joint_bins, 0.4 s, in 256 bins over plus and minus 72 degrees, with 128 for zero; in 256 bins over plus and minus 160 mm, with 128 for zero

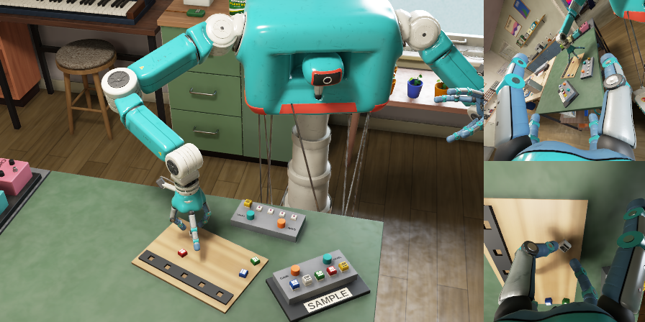R joints 49 67 -60 101 77 -79 -59, 438 -359 46, -1 1 -100, -21 98 1, 29, tips 0 -21 123, 96 0 108, 0 21 123, -93 0 111. L joints 14 42 22 115 -61 88 -130, 369 284 322, 15 -97 -21, -99 -16 3, 126, tips 0 73 123, 73 0 123, 0 -73 123, -73 0 123. Torso joints 465. Base. Camera 1543 -213 1125, -79 -1 -62, 1 100 -2

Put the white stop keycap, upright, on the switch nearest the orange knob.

127 128 128 128 127 129 129 58 128 128 128 128 128 128 128 128 128 128 128 128 128 128 128 128 128 128 128 255 128 128 128 128 128 128 128 128 128 128 128 128 128 128 128 128
